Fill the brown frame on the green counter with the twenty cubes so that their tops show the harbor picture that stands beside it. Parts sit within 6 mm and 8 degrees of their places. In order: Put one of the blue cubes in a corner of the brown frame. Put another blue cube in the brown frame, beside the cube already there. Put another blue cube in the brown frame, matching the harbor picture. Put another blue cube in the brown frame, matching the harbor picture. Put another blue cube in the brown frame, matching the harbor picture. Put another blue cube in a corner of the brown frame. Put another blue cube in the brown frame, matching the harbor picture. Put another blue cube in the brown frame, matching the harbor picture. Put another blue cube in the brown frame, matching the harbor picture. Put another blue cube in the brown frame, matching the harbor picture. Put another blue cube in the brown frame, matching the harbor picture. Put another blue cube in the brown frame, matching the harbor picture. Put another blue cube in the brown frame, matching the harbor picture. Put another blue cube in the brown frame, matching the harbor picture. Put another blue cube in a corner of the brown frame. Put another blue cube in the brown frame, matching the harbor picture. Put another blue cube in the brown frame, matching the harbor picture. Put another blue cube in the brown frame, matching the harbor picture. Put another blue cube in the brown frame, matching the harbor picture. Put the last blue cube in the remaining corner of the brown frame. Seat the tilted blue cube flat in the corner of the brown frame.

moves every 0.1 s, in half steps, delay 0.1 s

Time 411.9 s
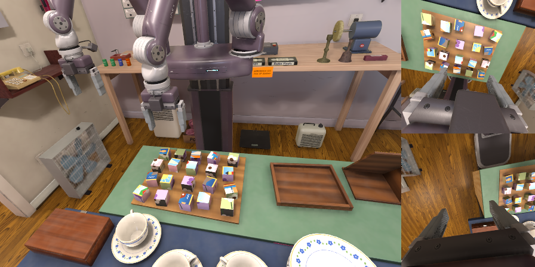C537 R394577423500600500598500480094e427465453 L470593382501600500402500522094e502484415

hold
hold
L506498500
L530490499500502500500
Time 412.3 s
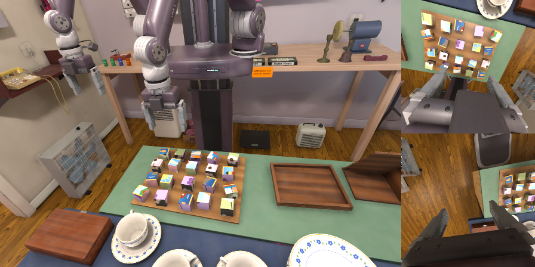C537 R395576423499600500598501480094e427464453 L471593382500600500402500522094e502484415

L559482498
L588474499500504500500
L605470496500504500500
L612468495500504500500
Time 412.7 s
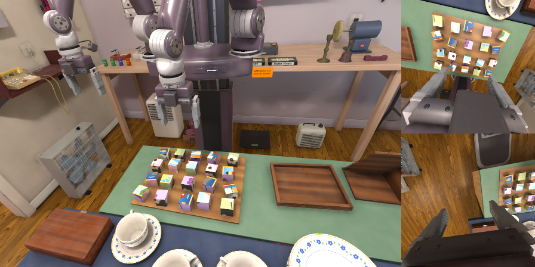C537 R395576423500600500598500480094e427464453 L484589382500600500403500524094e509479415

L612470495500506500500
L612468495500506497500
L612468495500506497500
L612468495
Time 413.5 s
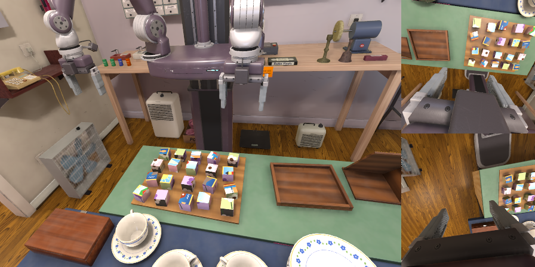C537 R395576423500600500598500480094e427465453 L530577379499600500405499531094e536466422

L613468493
L615468495500504497500
L613468496500506497500
L615468495496506493500
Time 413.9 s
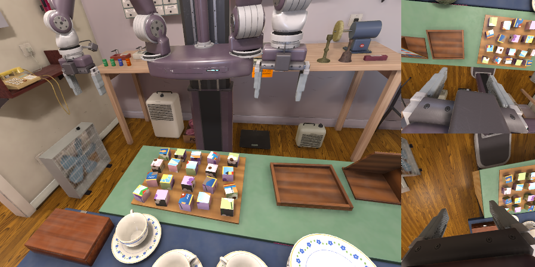C537 R395576423500600500598500480094e427465453 L553570378499600500406499534094e546464425

L615468492490504490500
L615466492487504487500
L618466492488506484500
L618466492488506484500
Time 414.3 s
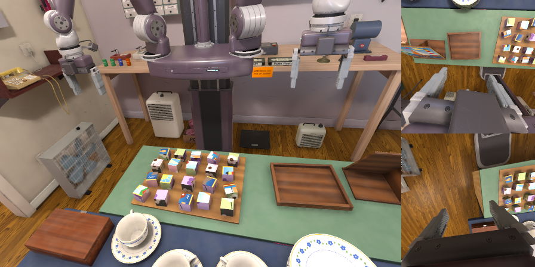C537 R395576423499600500598500480094e427465453 L579563376506600492408508538094e555462430

L615466492488504484500
L615466492489504486500
L616466491487506487500
L615468492486506486500
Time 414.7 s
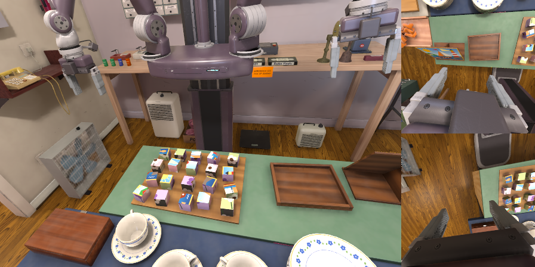C537 R395576423499600500598500480094e427465453 L600557374513598485410518540094e560463431

L610468493488504484500
L598470495490502487500
L576476496493502490500
L547486497
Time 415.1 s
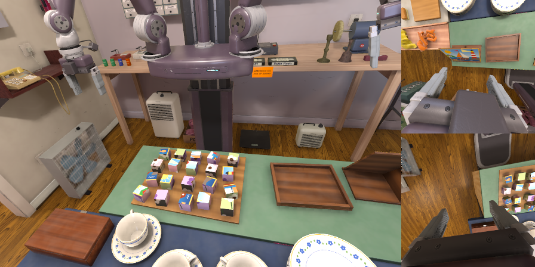C537 R395576423499600500598501480094e427465453 L621551373520595476413528541094e567464431

hold
hold
L499496501499500499500
hold
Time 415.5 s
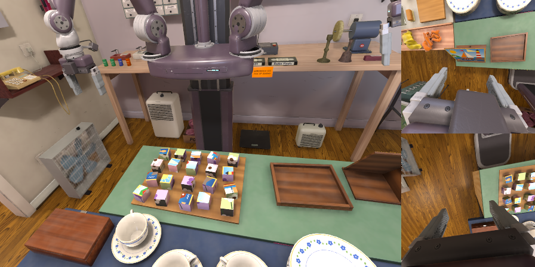C537 R395576423499600500598501480094e427465453 L625551372522594475414531541094e569465430

hold
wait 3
L497498503
hold
hold
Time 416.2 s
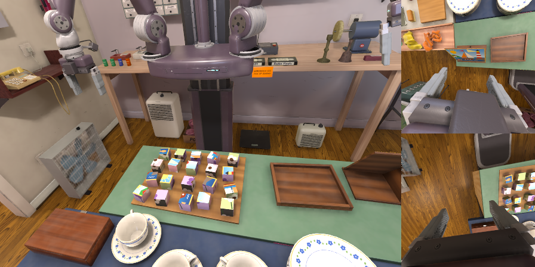C537 R395576423499600500598501480094e427465453 L625550372522594475414531541094e569465431

L500498503
hold
R500502503 L500502503
R500512503e500514500 L500512503e501512499
R499528501e500530500 L499526501e500528500
R500540500e500540500 L500540500e500540500
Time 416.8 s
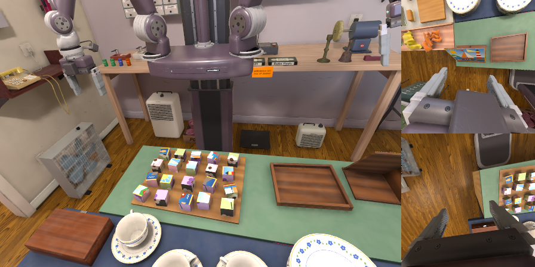C537 R395578423499600500598501480094e426466453 L625551373522594475414531541094e569466431

R500550500e496544496 L500550500e503544497
R500548503e496544496 L500546503e501542499
R500542503e499542499 L500540503e500540500
R500538503e500540500 L500536503e500538500
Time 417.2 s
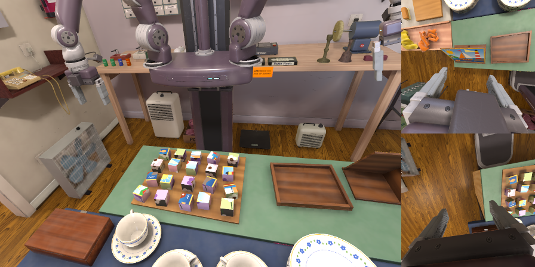C537 R395587423499600500598501480094e426475452 L625561372522594475414531541094e569475430

R499536501e500538500 L499536501e500538500
R499536501e500538500 L499536501e500538500
R500538503e500538500 L499536501e500538500
R500538503e500538500 L500536503e500538500
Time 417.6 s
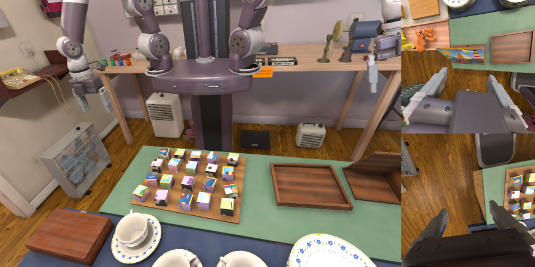C537 R395597423499600500598501480094e426485452 L625571372522594475414531541094e569485430

R500538503e500538500 L500536503e500538500
R500534500e501536501 L500534503e499538501
R500534500e501538501 L499534501e499538501
R500530503e504536504 L499528501e497538503
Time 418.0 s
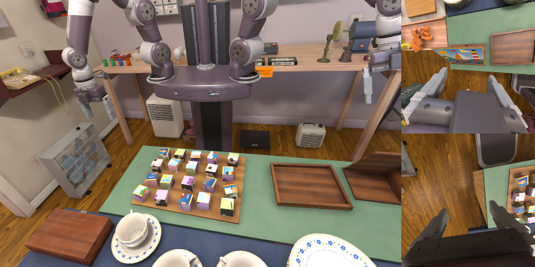C537 R395604423499600500598501480094e426491452 L625578373522594475414531541094e569491430

R500518503e507526507 L499518501e497528503
hold
hold
hold
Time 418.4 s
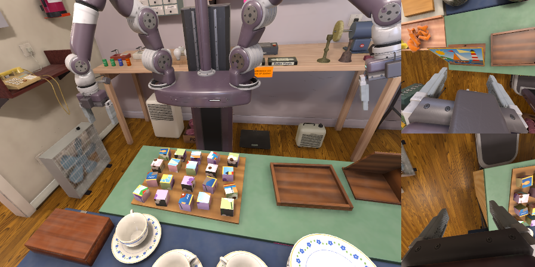C537 R395608423499600500598501480094e427496454 L625582372522594475414531541094e569496431

R499500501
hold
L489502503501500501500
L466510502503498503500
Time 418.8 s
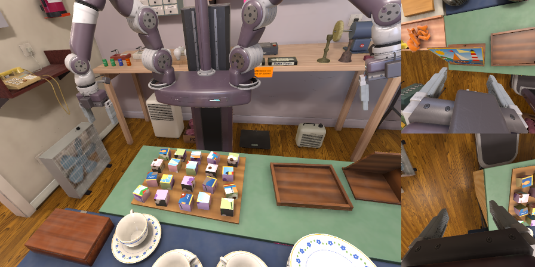C537 R395608423499600500598501480094e427496453 L625582372522594475414531541094e569496431

L441518502506498506500
L419524503508496509500
L404528504510496510500
L391534505511496512500
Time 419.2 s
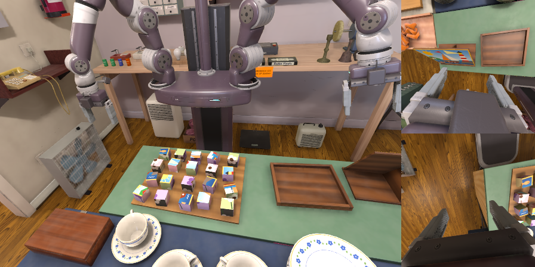C537 R395608423499600500598501480094e427496453 L611586373518596480412525540094e565495430

L385536505511496512500
L384536504511494514500
L385536505511496514500
L387534504513496513500
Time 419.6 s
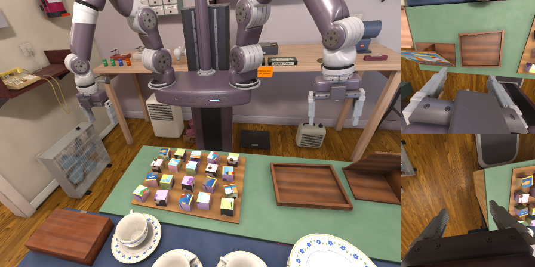C537 R395608423499600500598501480094e427496453 L587594373511599488409515538094e558495429

L384536504513496513500
L383536505511494514500
L384536504510494513500
L384534504506496509500
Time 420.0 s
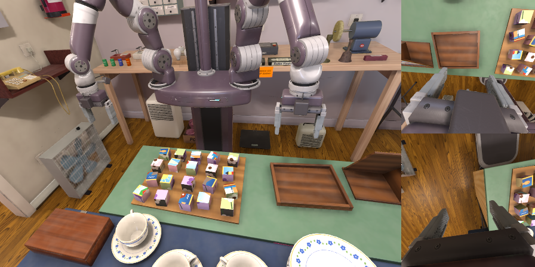C537 R395608423499600500598501480094e427496453 L563602374503600497407504535094e551496424

L387534504503496506500
L385534502501496504500
L387534501500494503500
L387534501
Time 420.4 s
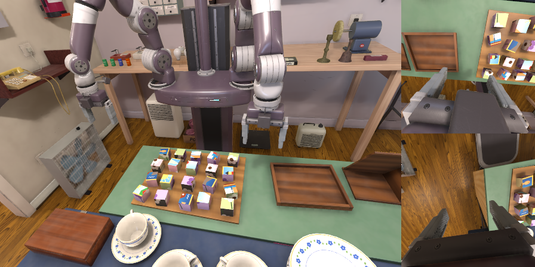C537 R395608423499600500598501480094e427496453 L540609374502600500405502533094e543499419

L387536501499496504500
L387536501499494504500
L387534501500494503500
L388534502500496503500
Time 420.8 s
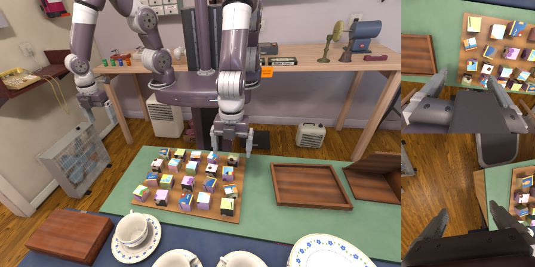C537 R395608423499600500598501480094e427496453 L516617374501600499404502529094e530503414

L388534502500496503460
L385534502499494504460
L387532501499494504460
L387534501500496503481
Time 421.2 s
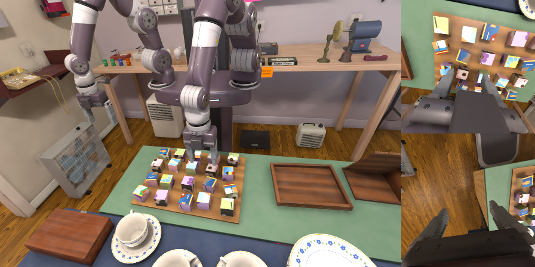C537 R395608423499600500598501480094e427496453 L493624374501600500403501525054e516511411

L392532501500496503500
L400530503500496503500
L412528501499496504500
L428528500499496504500
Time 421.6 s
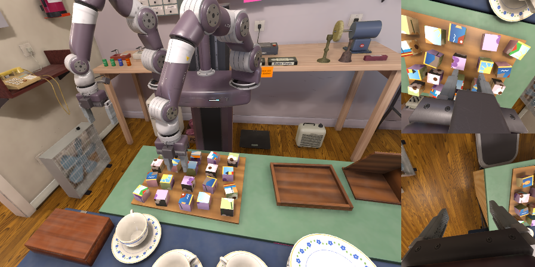C537 R395608423499600500598501480094e427496453 L471631374501600500403501522045e502521409

L446526499
L466528499500498503500
L484524501
L494512500
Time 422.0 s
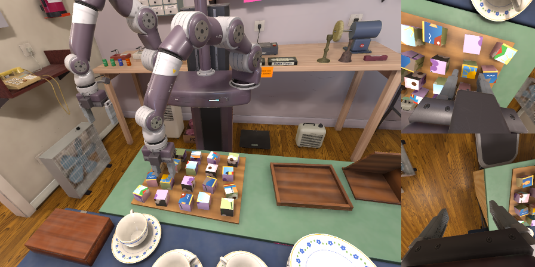C537 R395608423499600500598501480094e427496453 L461637374500600500402500520045e495529408

hold
hold
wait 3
L504496501
hold
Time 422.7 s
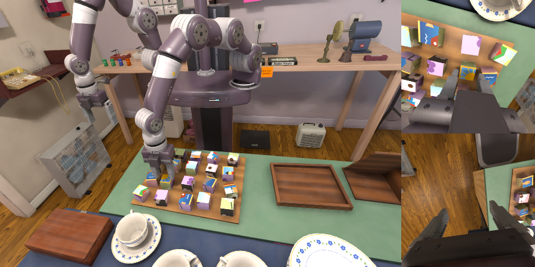C537 R395608423499600500598501480094e427496453 L460638374500600500402500520045e494531408

hold
hold
L501508501
L503518503
L503524503
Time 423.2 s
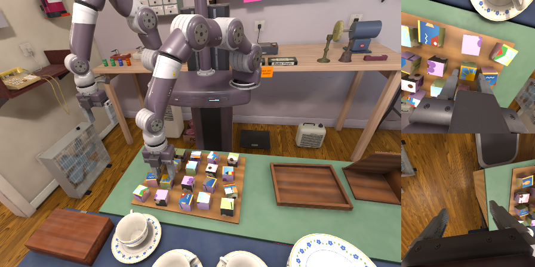C537 R395608423499600500598501480094e427496453 L460639374500600500402500520045e494531408

L503524500
L503516500
hold
hold
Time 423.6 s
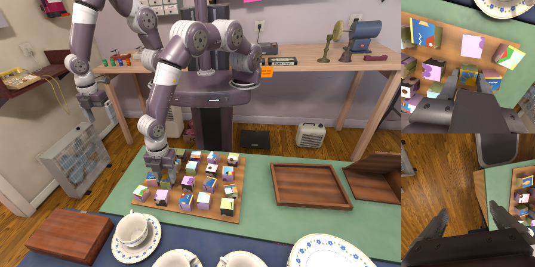C537 R395608423499600500598501480094e427496453 L461644374500600500402500520045e493534407

L501498501500500500460
L501498501500500500460
L501498501500500500460
L501498501500500500490
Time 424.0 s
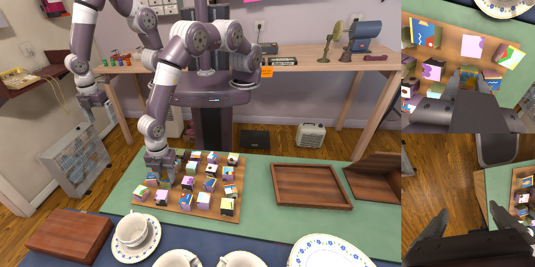C537 R395608423499600500598501480094e427496453 L461644374500600500402500520038e493534407

L501498501500500500490
L501498501499500501490
hold
hold
hold
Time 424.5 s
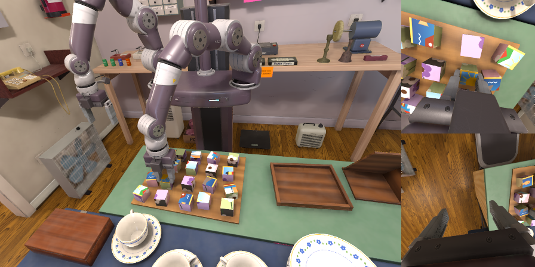C537 R395608423499600500598501480094e427496453 L460643374499600499402500520038e493534407

hold
L504476501
L506452500
L516434499
L533432496
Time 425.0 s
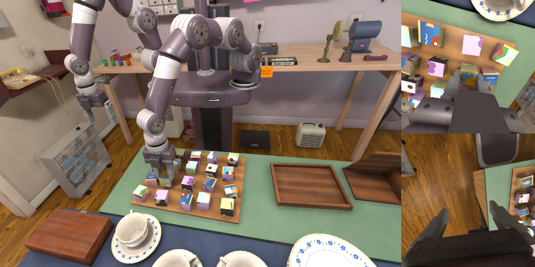C537 R395608423499600500598500480094e427496453 L461637374499600499402499520038e495531408

L565446490
L594468485
L608486479500498497500
L611496479
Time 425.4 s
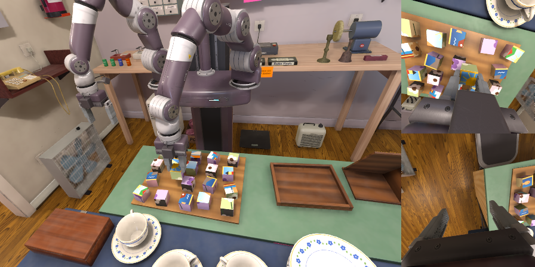C537 R395608423500600500598500480094e427496453 L476628371499600499402499520038e504520409

L611500479
L612500481
L612500481
L612500481501498499500
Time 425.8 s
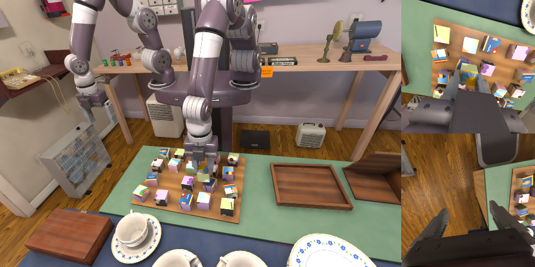C537 R395608423500600500598500480094e427496453 L501628366499600499402500520038e519515405

L612500481
L614500479499498499500
L612500481
L612498481
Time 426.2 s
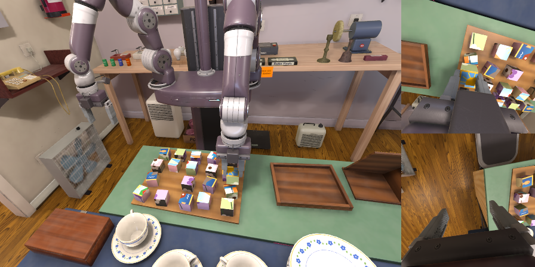C537 R395608423500600500598500480094e427496453 L521628362499600499402499518038e529514402

L612500481500498497500
L614500479
L612500481
L612500481499500496500
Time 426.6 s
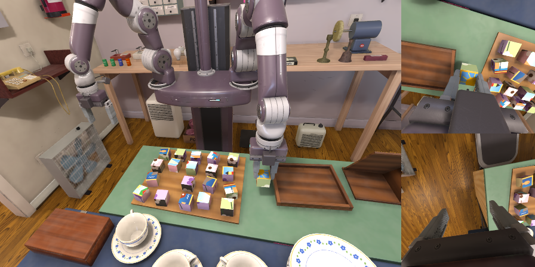C537 R395608423499600500598500480094e427496453 L544628358499600500401499517038e543515400

L615500481499500490500
L615498481497498486500
L614498479496498482500
L612498481496498482500
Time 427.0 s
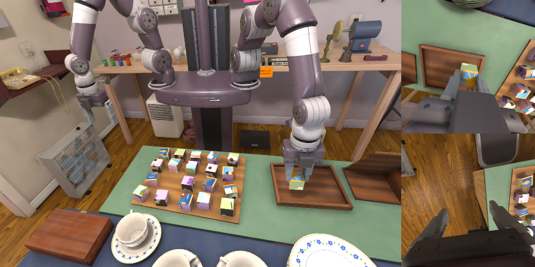C537 R395608423499600500598501480094e427496453 L568628354506600499402506516038e554517399

L604498483496498482500
L594498485497500483500
L579502487497500486500
L565506487497500489500
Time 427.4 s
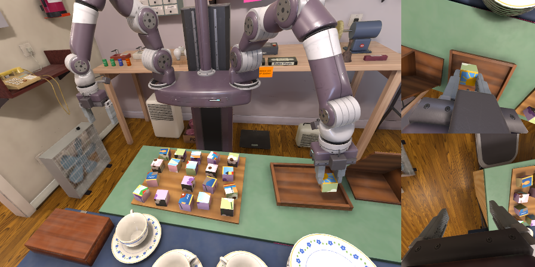C537 R395608423499600500598501480094e427496453 L589628351517599497403517516038e563521397

L550512491497500491500
L535514494499498493500
L518508496
L507502499
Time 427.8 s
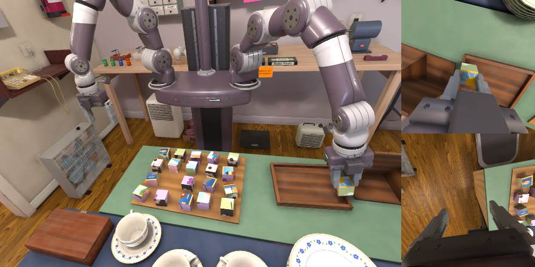C537 R395608423499600500598501480094e427496453 L598631349522598496404522515038e567525396

hold
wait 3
L499498501
L497498503
hold
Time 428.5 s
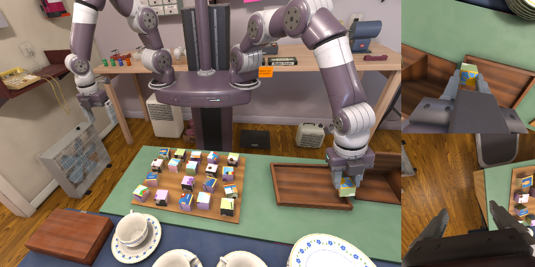C537 R395608423499600500598501480094e427496453 L598631348522597496404523515038e567526396

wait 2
L499498504
L497500506
L499516504
L500534503
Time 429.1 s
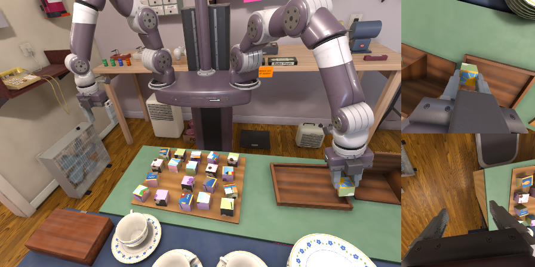C537 R395608423499600500598501480094e427496453 L598631349522597496404523515038e567526396

L501544501
L500540500500500500500
L500530500
L503516497
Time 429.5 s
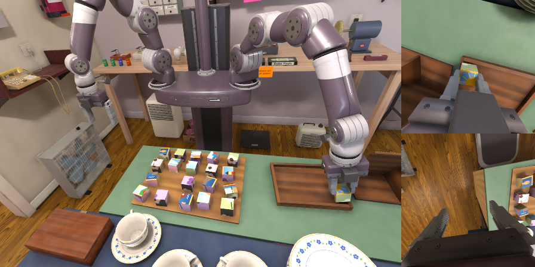C537 R395608423499600500598501480094e427496453 L598640349522597497404522515038e568531393

L501508499
L501508501
hold
hold
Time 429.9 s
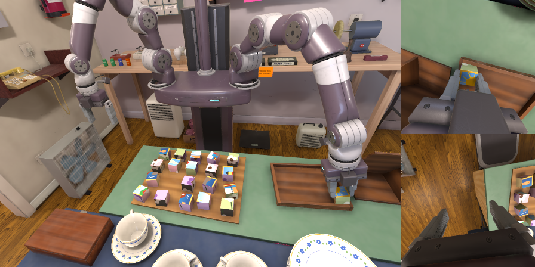C537 R395608423499600500598501480094e427496453 L598641348523597496404523515038e568533392

hold
L503500500500500500500
hold
hold
hold
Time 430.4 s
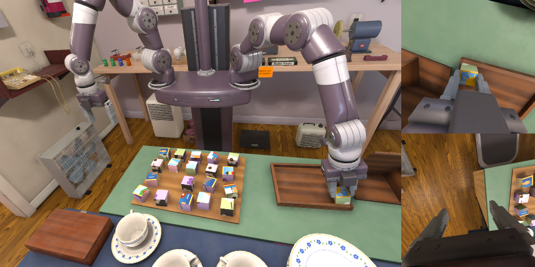C537 R395608423499600500598501480094e427496453 L598641348523597496404524515038e568533392

hold
L501498501
hold
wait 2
L500498503500500500522
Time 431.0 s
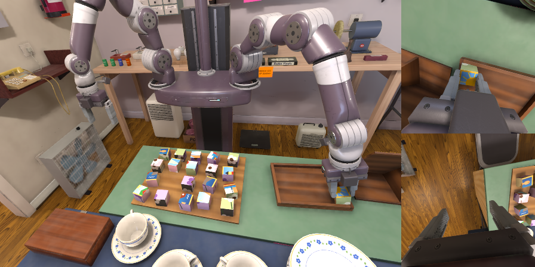C537 R395608423499600500598501480094e427496453 L598641348523597496404523515038e568533392

hold
hold
hold
L499496501
L499482501500500503500
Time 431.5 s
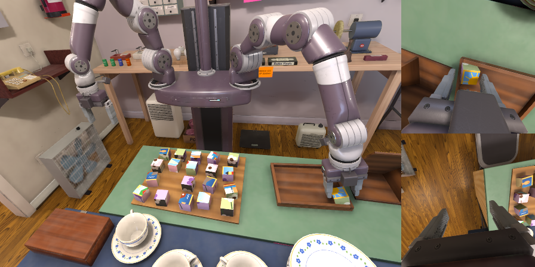C537 R395608423499600500598501480094e427496453 L598641348523597497404523515060e568533392

L491466503500502503500
L465460506503512506500
L431466509506524509500
L406480510508530511500
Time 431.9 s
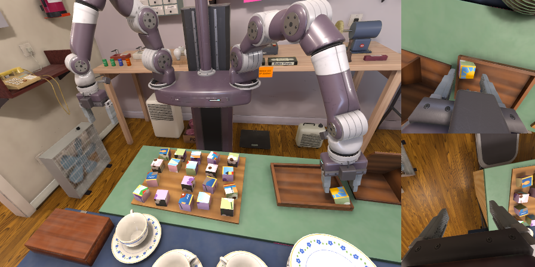C537 R395608423499600500598501480094e427496453 L594635349520598496404520521060e567528394

L394494511510534513500
L389500512508536514500
L389500512505536514500
L388500514504536516500
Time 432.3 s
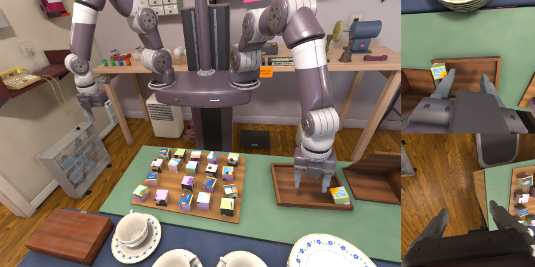C537 R395608423499600500598501480094e427496453 L572634350511599498411511544060e558523395

L387500512504536516500
L387500512504538513500
L387500512503538509500
L384500512500538506500
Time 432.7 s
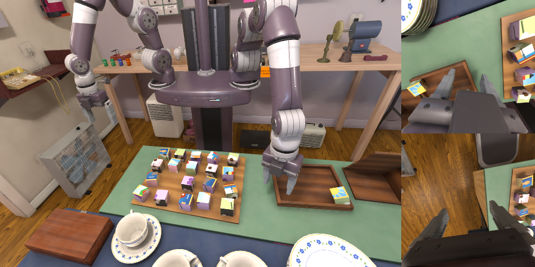C537 R395608423499600500598501480094e427496453 L548634353502600499425502567060e547521395

L385500514500538503500
L385500514501540501500
L384498512501540501500
L384500512500540503500
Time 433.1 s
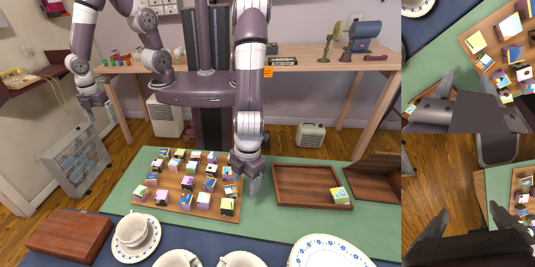C537 R395608423499600500598501480094e427496453 L524634355501600499447501585060e533521396

L385500514500538503500
L385500514501538501500
L384498512501540501500
L385498511501540504500
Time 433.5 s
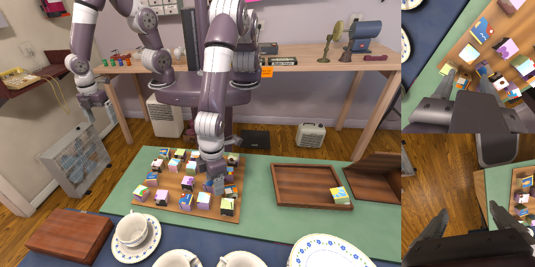C537 R395608423499600500598501480094e427496453 L500634357501600500473501596060e519523398

L387500512500538506489
L387500512501538507500
L387500515503538511500
L388498514503538514500
